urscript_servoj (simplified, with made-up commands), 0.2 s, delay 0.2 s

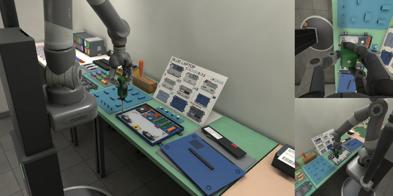R joints -51 -5 -36 141 -15 46 5, 376 85 218, 6 3 -100, 100 3 6, 35, tips 0 -20 174, 30 14 176, 0 38 178, -30 -1 176. Torso joints 785. Base. Camera -224 -868 737, 56 68 -47, 79 -61 5
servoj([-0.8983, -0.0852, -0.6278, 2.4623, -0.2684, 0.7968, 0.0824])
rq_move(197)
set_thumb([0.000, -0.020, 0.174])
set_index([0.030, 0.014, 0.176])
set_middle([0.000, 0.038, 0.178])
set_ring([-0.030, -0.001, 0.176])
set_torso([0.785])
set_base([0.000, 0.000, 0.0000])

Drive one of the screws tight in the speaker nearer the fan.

servoj([-0.8961, -0.0580, -0.6344, 2.4732, -0.2326, 0.7553, 0.0678])
rq_move(222)
set_thumb([0.000, 0.010, 0.158])
set_index([0.030, 0.007, 0.173])
set_middle([0.000, 0.001, 0.165])
set_ring([-0.030, -0.003, 0.175])
